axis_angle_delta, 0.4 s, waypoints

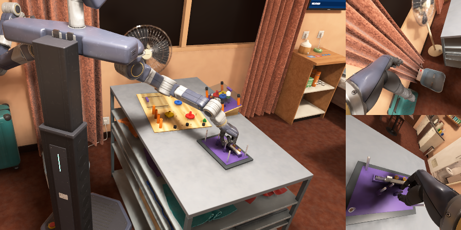R 224 -682 71, 0 0 -100, 38 -92 0, 5, tips 15 33 125, 15 61 126, 6 44 73, -10 41 65, -21 39 59. L 367 494 325, 0 0 -100, -100 0 0, 96, tips 15 12 123, 21 -106 124, 4 -106 125, -13 -107 122, -28 -104 102. Base. Camera -1013 -669 924, 84 19 -52, 28 -96 10

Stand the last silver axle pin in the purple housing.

right position: 4.9 1.4 4.5; rotation: 0.21 -0.55 0.81 2.3; gripper: 0.8; thumb: 0.0 -0.2 0.0; index: 0.0 0.2 -0.1; middle: 0.0 0.0 0.1; ring: 0.0 -0.1 0.1; little: 0.0 0.0 0.0
left position: 0.0 0.0 0.0; rotation: 0.45 -0.88 -0.16 0.1
base: 0.0 0.0 0.0
